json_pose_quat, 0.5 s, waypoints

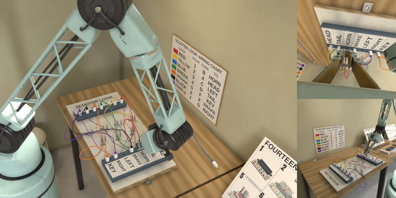R 305 -421 92, 41 53 -74, -79 61 0, 12. Camera -566 -784 1029, 75 30 -59, 39 -92 4
{"arm": {"position": [0.305, -0.421, 0.092], "rotation": [0.324, -0.411, 0.837, 0.157], "gripper": 0.012}}

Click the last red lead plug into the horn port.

{"arm": {"position": [0.307, -0.419, 0.089], "rotation": [0.325, -0.411, 0.837, 0.158], "gripper": 0.000}}
